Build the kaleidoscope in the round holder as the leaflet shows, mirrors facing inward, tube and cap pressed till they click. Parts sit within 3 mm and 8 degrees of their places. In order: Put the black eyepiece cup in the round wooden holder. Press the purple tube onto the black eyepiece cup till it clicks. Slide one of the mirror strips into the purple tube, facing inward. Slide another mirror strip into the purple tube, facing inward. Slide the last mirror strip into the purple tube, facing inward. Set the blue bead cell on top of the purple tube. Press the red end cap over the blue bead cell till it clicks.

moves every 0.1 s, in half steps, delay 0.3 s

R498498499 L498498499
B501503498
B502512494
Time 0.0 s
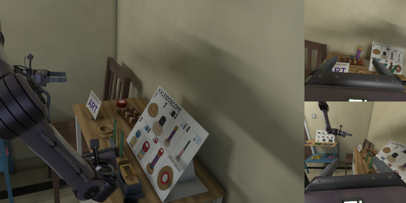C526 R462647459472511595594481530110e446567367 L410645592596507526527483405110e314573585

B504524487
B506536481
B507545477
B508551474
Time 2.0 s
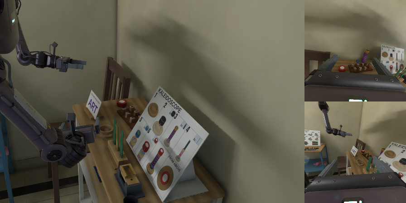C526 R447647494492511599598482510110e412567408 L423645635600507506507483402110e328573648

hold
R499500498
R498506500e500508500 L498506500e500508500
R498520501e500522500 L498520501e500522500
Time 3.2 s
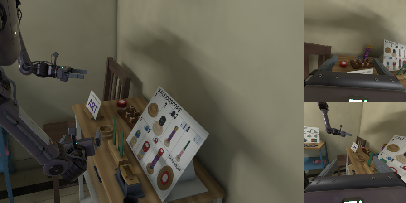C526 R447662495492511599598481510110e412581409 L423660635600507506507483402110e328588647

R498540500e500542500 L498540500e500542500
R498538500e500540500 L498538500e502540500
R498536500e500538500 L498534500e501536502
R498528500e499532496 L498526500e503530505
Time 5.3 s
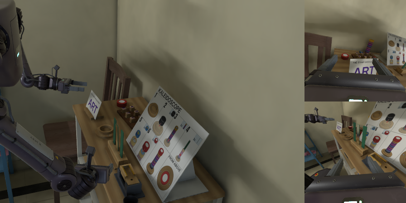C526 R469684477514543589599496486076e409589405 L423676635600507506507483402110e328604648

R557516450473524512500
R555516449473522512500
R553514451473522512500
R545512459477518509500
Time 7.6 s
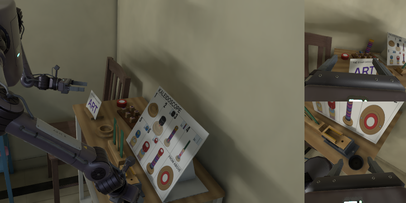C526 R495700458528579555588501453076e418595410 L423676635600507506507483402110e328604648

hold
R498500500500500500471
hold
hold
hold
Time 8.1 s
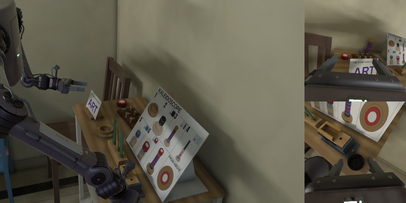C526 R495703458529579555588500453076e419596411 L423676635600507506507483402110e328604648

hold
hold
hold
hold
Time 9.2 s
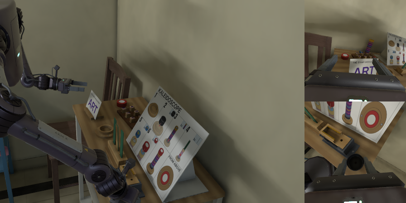C526 R495696459529579555588500453052e416592409 L424676635600507506507483402110e328604648

R464412539500502500500
R447442559
R432472572500502500500
R430492580500504500500
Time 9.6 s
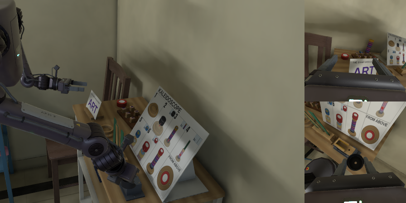C526 R492677462529579554588500453052e410584405 L423676635600507506507483402110e328604648

R431500584500504500500
R436504590502504500500
R440508591502504500500
R445510594500504500500
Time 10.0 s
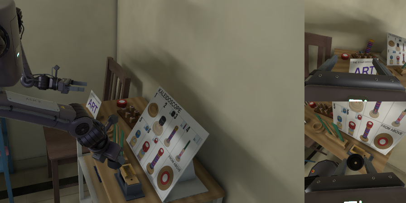C526 R476672480531579553587500450052e404580402 L423676635600507506507483402110e328604648

R449512595500504500500e545532519
R455514596500504498500
R461514598500504498500
R462518600500504500500
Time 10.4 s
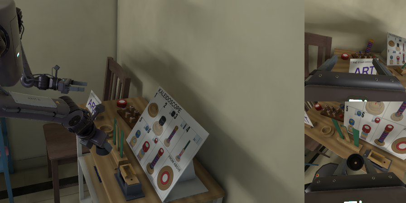C526 R465674499532579552585500447052e407583403 L423676635600507506507483402110e328604648

R468520601500504500500
R474522603500504500500
R478524602500504500500
R484526603500504500500
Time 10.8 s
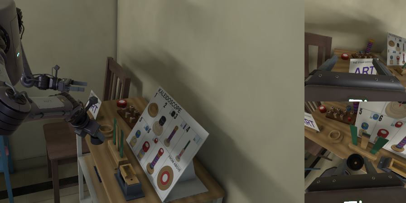C526 R456678524534579551583500444052e424598415 L423676635600507506507483402110e328604648

R488528602500504500500
R490528602502504500500
R493526597
R495522581500502500500
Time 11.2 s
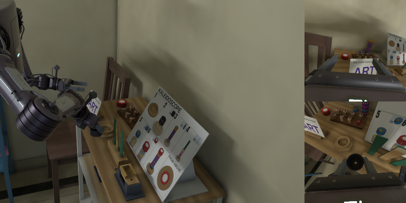C526 R453685547536579550581500442052e435613435 L423676636600507506507483402110e328604648

R496516561500502500500
R497508530
R499502506
hold
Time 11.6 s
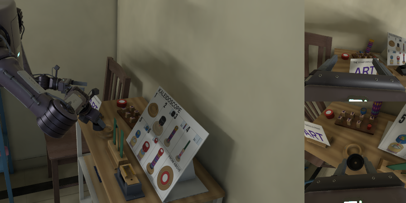C526 R452690566537579549580500440052e439621454 L423676636600507506507483402110e328604648

hold
hold
hold
R499498498
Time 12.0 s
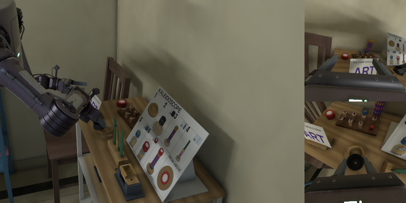C526 R452691567537579549580500440052e439622455 L423676635600507506507483402110e328604648

R499498496
hold
hold
hold
R511502513
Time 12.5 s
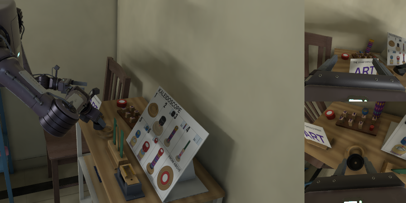C526 R452691567537579549580500440052e439622455 L423676636600507506507483402110e328604648

R522508528
R527512533
R527512533
R519514523
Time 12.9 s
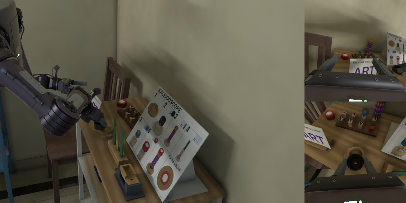C526 R454691569537579549580500440052e439622456 L423676636600507506507483402110e328604648

R508520508
R502520499
R499516498
R499518498
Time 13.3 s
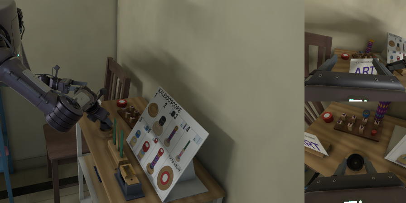C526 R459696576537579549580500440052e440623464 L423676636600507506507483402110e328604648

R500520498
hold
R499500498500502498500
hold
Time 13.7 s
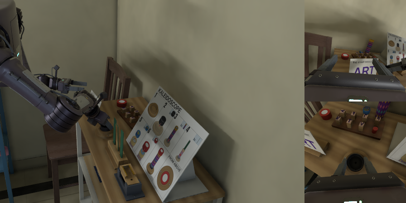C526 R459700576537579549580500440052e439624465 L423676636600507506507483402110e328604648

R499500498500500500500
hold
hold
R499500498500500500524
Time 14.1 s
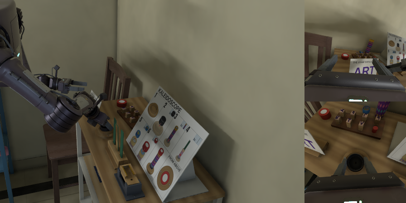C526 R459700576537579549580500439052e439624465 L423676636600507506507483402110e328604648

hold
hold
hold
hold
R502500499
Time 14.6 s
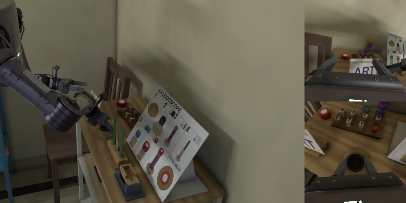C526 R459700576537579549580500440067e439624465 L423676636600507506507483402110e328604648

hold
hold
hold
hold
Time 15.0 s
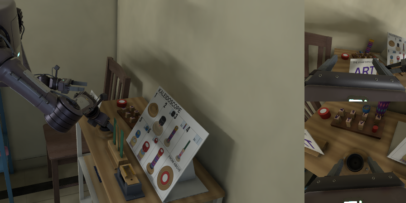C526 R459700576537579549580500439076e439624465 L423676636600507506507483402110e328604648

R496474493 L521490489501502504500
R494454480502500499500 L548480480504502511464
R490464448503500497500 L570472471504502517500
R480482417505500495500 L584470464503504521500
R477490404507500496500 L589470462503506521500
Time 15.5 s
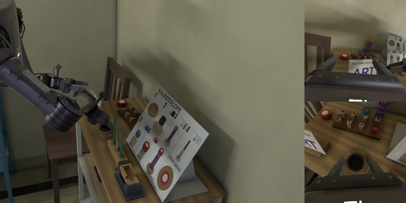C526 R458696575537579549580500440076e439624464 L427675635599510505506483402110e329603649

R478492400507502496500 L589472463505506522500
R480492403507502496500 L590474466505506524500
R482492403508500494500 L590476466503506523500
R484494402508500494500 L591480464503504523500
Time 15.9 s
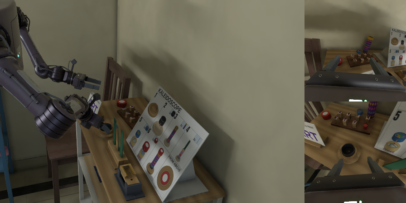C526 R454692554540575552579500439076e437617442 L449668626596527502506488401079e335597653

R487494400508502494500 L591482464505504524500
R491492399508502494500 L589484463505506524500
R493492400506500493500 L591486464505506524500
R497492401505500495500 L591490464505506524500
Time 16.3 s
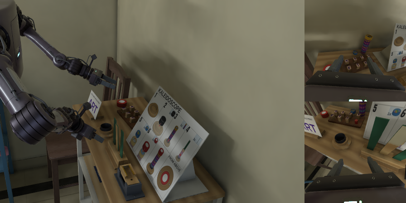C526 R451690533544570556579500438076e427608423 L470664619590543500504492400074e343606651

R499494401507502496500 L591492464505506524500
R501494402508502494500 L591494464504506526500
R503492402508500494500 L591494464505506524500
R505492400508500494500 L588496465505504524500
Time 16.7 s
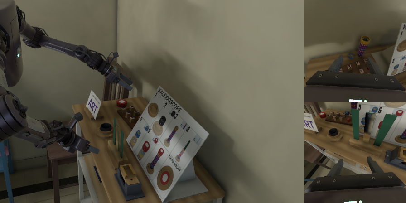C526 R450689510547565559578500438076e415596409 L491661611581558499501496400074e363619644

R508492405508502494500 L584500466503504523500
R506492423507502496500 L571500470504504519500
R505494446505500497500 L550500479503504513500
R503496472 L525498491501502506500
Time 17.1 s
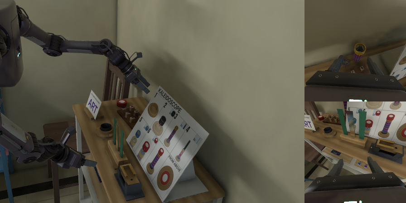C526 R452687488551559562578500437076e403585402 L512661604569572498498499400074e391621632

L504498501500500502500
hold
hold
hold
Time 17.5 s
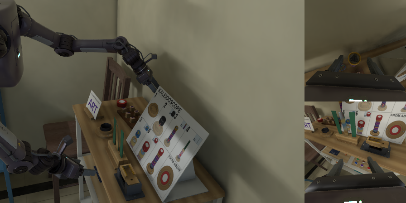C526 R453687481551557564578500437076e400582401 L519661600564577498496500400074e401618625

hold
hold
R497500503 L495498503
hold
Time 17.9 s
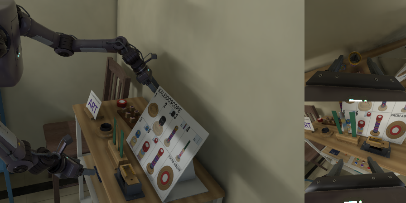C526 R453687481551557564578500437076e400582401 L519661600564577498497500400074e401618625

R498498501
hold
hold
L508512500
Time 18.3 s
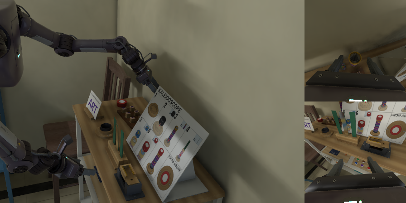C526 R453687481551558564578500437076e401582401 L519661601564577498497500400074e401618626

L516526500
L516534500
L510534500
L504530501
L498524501
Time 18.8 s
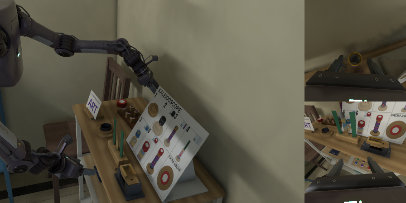C526 R453687481551557564578500437076e401582401 L521665600564577498497500400074e403618623

L498512501
hold
hold
hold
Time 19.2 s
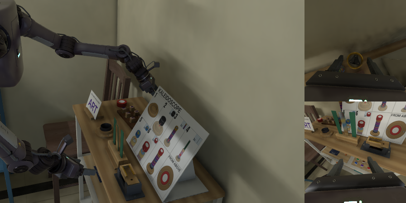C526 R453687481551557564578500437076e401582401 L523671600564577498496500400074e403619622

hold
hold
L496496501
hold
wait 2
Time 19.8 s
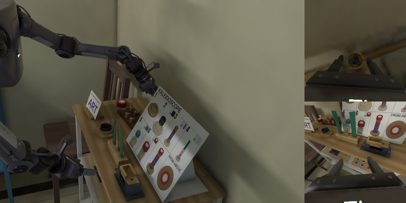C526 R453687481551558564578500437076e401582401 L523672600564577498496500400074e403619622

L498500501500500500460
L498498501500500500460
L496498501500500500460
L496498501
L498498501500500500460
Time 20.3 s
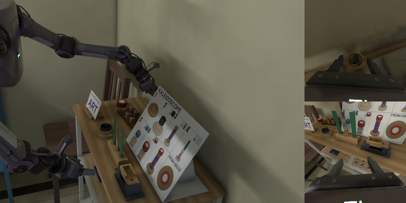C526 R453687481551557564578500437076e401582401 L523672600564577498497500400074e403619622

L498498501500500500460
L498498501500500500490
L498498501500500500490
L498498501500500498490
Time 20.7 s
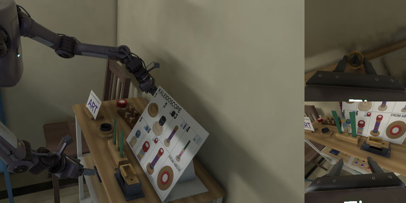C526 R453687481551557564578500437076e401582401 L523672600564577498497500400049e403619622

hold
hold
hold
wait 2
L496470501
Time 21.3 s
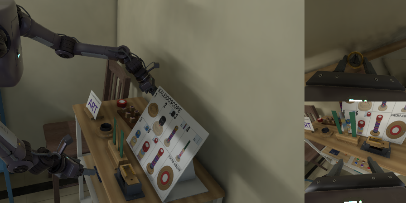C526 R453687481551557564578500437076e401582401 L523672600564576498497500400049e403619622

L490440498
L475418492500504500500
L456414486500508500500e490496516
L432434476500512500500
L411464467500514502500
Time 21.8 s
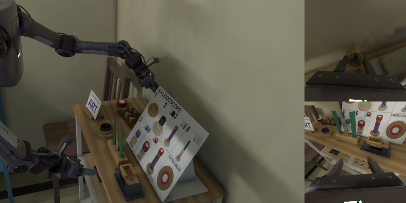C526 R453687481551557564578500437076e401582401 L521661599564576497495500400049e402617625

L400488462500518502500
L397500459498520500500
L397506459498520500500
L397506457500522502500e441514523
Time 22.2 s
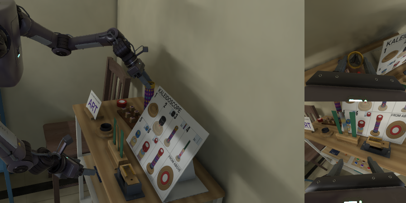C526 R453687481551557564578500437076e401582401 L503651592564577491485501401049e393620631

L395508457500524502500
L395508459500526500500
L395508459500528500500
L401510460498528501500
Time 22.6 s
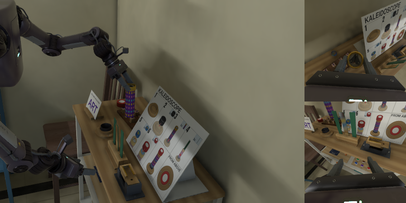C526 R453686481551557564578500437076e401582401 L481652583561576480469500405049e379622637

L427522470498520501500
L457532484500512500500
L481524493500506500500
L494508499
